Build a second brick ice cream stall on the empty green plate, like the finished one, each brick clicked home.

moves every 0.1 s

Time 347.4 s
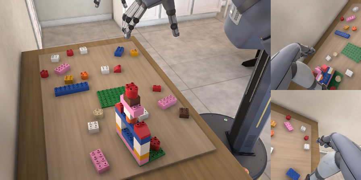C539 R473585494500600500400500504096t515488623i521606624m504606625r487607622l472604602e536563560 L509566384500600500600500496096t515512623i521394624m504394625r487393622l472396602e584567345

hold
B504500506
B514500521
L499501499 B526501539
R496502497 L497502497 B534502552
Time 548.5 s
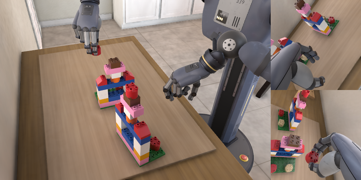C539 R467595418500600500495500400011t514535622i522564625m506558623r489543556l478542551e482548521 L536624393500600500600500494045t515483624i523423625m506424625r490460566l479461560e624591343

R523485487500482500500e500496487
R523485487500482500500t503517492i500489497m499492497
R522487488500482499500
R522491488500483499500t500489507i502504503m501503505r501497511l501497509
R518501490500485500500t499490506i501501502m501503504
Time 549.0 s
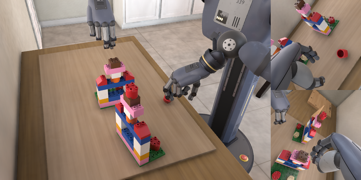C539 R478589412500600500525500403000t516547620i523556624m505552622r490542558l478541552e482548512 L536624393500600500600500494045t515483624i523423625m506424625r490460566l479461560e624591343

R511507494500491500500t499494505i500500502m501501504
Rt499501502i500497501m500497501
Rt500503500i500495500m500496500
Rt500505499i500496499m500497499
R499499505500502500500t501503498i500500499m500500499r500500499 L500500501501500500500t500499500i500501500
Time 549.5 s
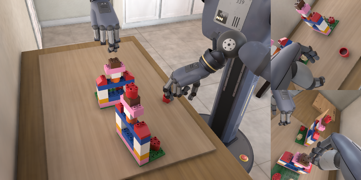C539 R481591411500600500532500405000t515542625i524553625m506552626r490540566l479539559e482550510 L536624393500600500600500493045t515483624i523423625m506424625r490460566l479461560e624591343

R495499515500505500500t500490501i501512501m500512501 L498501504504502499500
R489498528500509500500t500473501i501524501m501527501 L497502508507503497500
R483496541500513500500t500468500i501527500m500529500 L496503512511504496500
R480495549500516500500t500477499i499520499m500520499r500500501e508498550 L494505513514505496500
R480495552500518500500e511499550 L494506514515505496500
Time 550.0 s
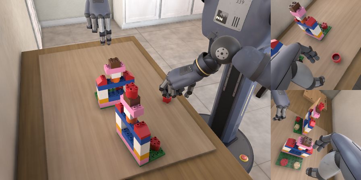C539 R474589427500600500514500401053t515513625i525581626m507582626r491540566l479539559e483549528 L534626398505599516599497487044t515482624i523424625m506424625r490460566l479461560e622592344

R481495552500518500500e514502549 L494507514515505497500
R480496552500517500500e516505546 L494509514515505497500
R480496551501517500500e517507542 L494511514516505497500
R480495549501517500500e517508537 L494512515516506497500
R483496543500515500500e516509531 L494513514515505498500
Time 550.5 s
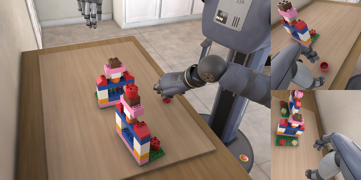C539 R462587457500600499478499402060t515509624i524584625m507584626r491540566l479539560e491552552 L531631407514588545597497475044t515482624i523424625m506424625r490460566l479461560e620599347

R488497532500511500500e512507521 L494513514514504498500
R492499520501506500500 L495512512513504498500
R497499508 L496509508509503499500
R499500501 L498506504505501500500
R500499499500500500500
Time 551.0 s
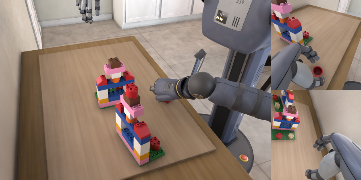C539 R459586464500600500470500404060t515509624i524584625m507584626r491540566l479539560e495555559 L529636413518579558595500470044t515482624i523424625m506424625r490460566l479461560e617606350

L500501501501500500500
hold
L500500500
hold
R501500500
hold
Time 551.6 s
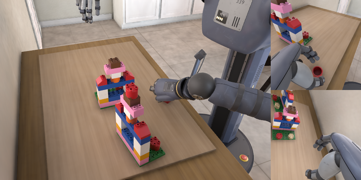C539 R459586464500600500470500405060t515509624i524584625m507584626r491540566l479539560e495555559 L529636413518579559595500470044t515482624i523424625m506424625r490460566l479461560e617606350

hold
R500500501
R501500501
hold
hold
hold
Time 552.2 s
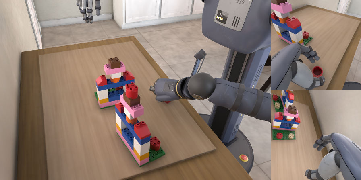C539 R459586464500600500470500405060t515509624i524584625m507584626r491540566l479539560e495555559 L529636413518579559595500470044t515482624i523424625m506424625r490460566l479461560e617606350

L501507500
L501513500
L500516500
L499514499
L500508499
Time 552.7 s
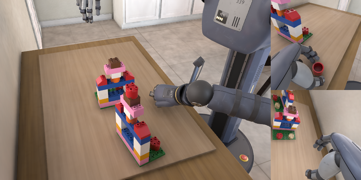C539 R459586464500600500470500405060t515509624i524584625m507584626r491540566l479539560e495555559 L529642412518579559595500470044t515482624i523424625m506424625r490460566l479461560e618609352

hold
L500500500
hold
Lt500496500i500504500m500504500
Lt500495500m500505500
Lt500495500i500504500m500505500
Lt500496500i500504500m500505500
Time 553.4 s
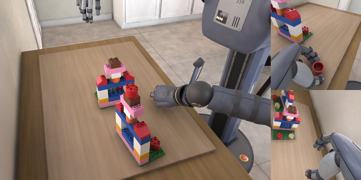C539 R459586464500600500470500405060t515509624i524584625m507584626r491540566l479539560e495555559 L529642412518579559595500470036t515479624i523428625m506428625r490460566l479461560e618609352

Lt500496500i500504500m500505500
Lt500496500i500504500m500505500
Lt500495500i500504500m500505500
Lt500501500i500504500m500499500
Lt501486497i499505499m500506498r500499499l500500499
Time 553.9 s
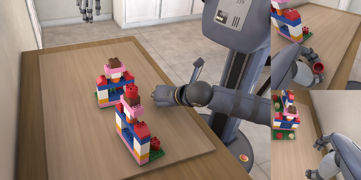C539 R459586464500600500470500405060t515509624i524584625m507584626r491540566l479539560e495555559 L529642412518579559595500470028t515476625i524433625m506432626r490460566l479461560e618609352

Lt503472490i498511496m499513494r500500497l501500497
Lt504462484i498517494m499518492
Lr500500497l501499497
Li498519494m500519492r500500497l501500497
Lr500500497l500500498
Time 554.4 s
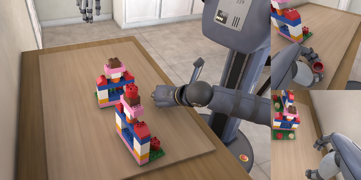C539 R459586464500600500470500405060t515509624i524584625m507584626r491540566l479539560e495555559 L529642412518579559595500470024t516472624i524433625m506433625r490460562l479461556e618609352

Lr500500497l500500498
hold
Lr500499497l500499498
L500497501497500501500
L500494502493500502500
L500492502489501504500r499499499l500499499
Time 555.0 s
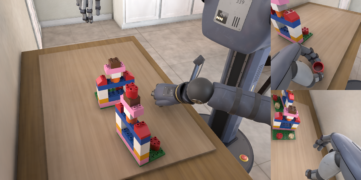C539 R459586464500600500470500405060t515509624i524584625m507584626r491540566l479539560e495555559 L529641413517582555595500470024t516472624i524433625m507433625r490459557l479460552e618608351

L501493502485501505500
L500494502483501505500
L499494503483500506500r500499499l500499499
L499495503483500506500
L499497503482501506500
